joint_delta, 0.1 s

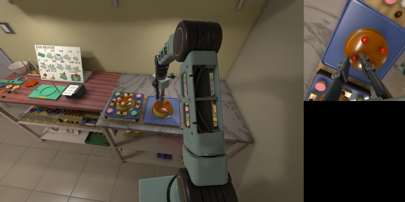R joints 3 42 6 89 -5 50 64, 582 16 96, -1 0 -100, -86 -51 0, 29. Torso joints 378. Base. Camera 0 127 694, 69 -7 -72, -10 -99 0

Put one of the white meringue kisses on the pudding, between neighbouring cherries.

R513467502508504525482500 B500500500
